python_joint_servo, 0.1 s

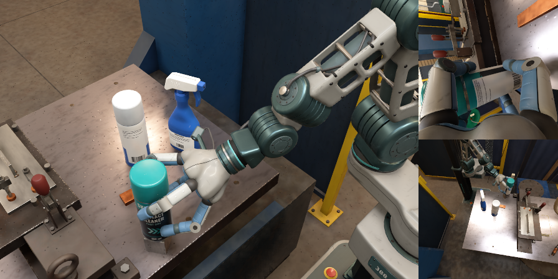R joints 104 -79 3 137 -1 -22 -136, 462 -368 135, 80 -37 -48, -1 79 -62, 80, tips 0 -47 156, 54 0 157, 0 52 157, -46 0 156. Torso joints 538. Camera 670 22 757, -47 -52 -72, -74 67 -1
arm.servo_j([1.822, -1.371, 0.061, 2.398, -0.021, -0.392, -2.370])
arm.gripper.move(0.080)
arm.move_thumb(0.000, -0.047, 0.156)
arm.move_index(0.054, 0.000, 0.157)
arm.move_middle(0.000, 0.052, 0.157)
arm.move_ring(-0.046, 0.000, 0.156)
torso.move(0.538)

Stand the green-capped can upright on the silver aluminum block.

arm.servo_j([1.821, -1.368, 0.073, 2.405, -0.024, -0.412, -2.373])
arm.gripper.move(0.065)
arm.move_thumb(0.001, -0.033, 0.153)
arm.move_index(0.010, 0.009, 0.140)
arm.move_middle(0.009, 0.009, 0.141)
arm.move_ring(-0.020, 0.010, 0.148)
